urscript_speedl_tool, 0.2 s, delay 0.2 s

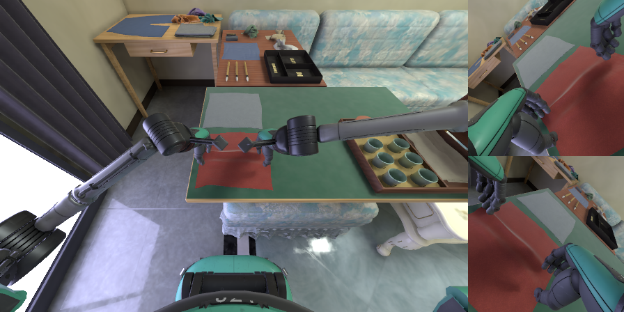R 95 409 295, 0 100 -2, -17 2 99, 36, tips 15 21 124, 21 72 125, 4 73 125, -12 72 122, -28 75 109. L -96 410 301, 1 100 -2, -17 -2 -99, 36, tips 15 -22 124, 21 -72 126, 4 -72 125, -13 -73 122, -27 -75 109. Base. Head 0 42. Camera 1214, 0 81 59, 100 0 0

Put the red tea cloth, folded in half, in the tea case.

speedl(in_tool([-0.010, 0.052, 0.003, -0.05, -0.01, 0.00]), a=5) # right
rq_move(161) # right
set_thumb([0.000, 0.000, 0.000]) # right
set_index([0.000, 0.000, 0.000]) # right
set_middle([0.000, 0.000, 0.000]) # right
set_ring([0.000, 0.000, 0.000]) # right
set_little([0.000, 0.000, 0.000]) # right
speedl(in_tool([-0.005, -0.059, 0.003, 0.03, 0.00, 0.00]), a=5) # left
rq_move(161) # left
set_thumb([0.000, 0.000, 0.000]) # left
set_index([0.000, 0.000, 0.000]) # left
set_middle([0.000, 0.000, 0.000]) # left
set_ring([0.000, 0.000, 0.000]) # left
set_little([0.000, 0.000, 0.000]) # left
set_base([0.000, 0.000, 0.00])
set_head([0.00, 0.00])
